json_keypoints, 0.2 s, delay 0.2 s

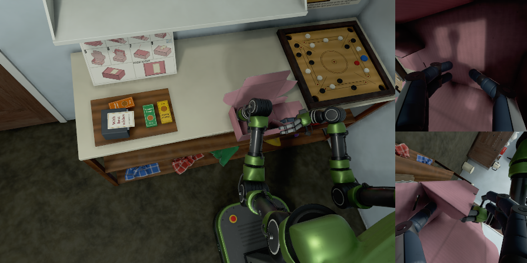R 500 -76 822, -1 94 -34, -57 27 77, 88, tips 0 -53 145, 12 52 146, -12 52 147. L 582 36 789, 13 -47 -87, 24 87 -43, 28, tips 0 22 145, 12 -23 146, -12 -23 147. Base. Camera 166 510 1900, 34 -17 -93, -24 -97 9
{"right": {"points": [500.5, -189.2, 862.7, 530.6, -91.3, 780.1, 468.6, -61.5, 863.8], "thumb": [0.0, -53.4, 145.3], "index": [11.5, 51.8, 146.4], "middle": [-11.5, 52.2, 146.5]}, "left": {"points": [566.4, 92.0, 893.6, 588.1, 57.0, 778.3, 576.3, 15.0, 798.9], "thumb": [0.0, 22.3, 145.1], "index": [11.5, -23.0, 146.4], "middle": [-11.5, -23.0, 146.5]}, "base": [0.0, 0.0, 0.000]}

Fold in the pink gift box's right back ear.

{"right": {"points": [533.7, -271.5, 866.8, 563.5, -173.6, 784.4, 502.3, -143.9, 867.4], "thumb": [0.0, -52.8, 145.3], "index": [11.5, 51.4, 146.4], "middle": [-11.5, 51.8, 146.5]}, "left": {"points": [566.6, 91.7, 884.7, 589.2, 64.6, 765.2, 573.2, 6.4, 794.2], "thumb": [0.0, 41.3, 148.1], "index": [11.5, -23.1, 146.3], "middle": [-11.5, -22.7, 146.6]}, "base": [0.0, 0.1, 0.000]}
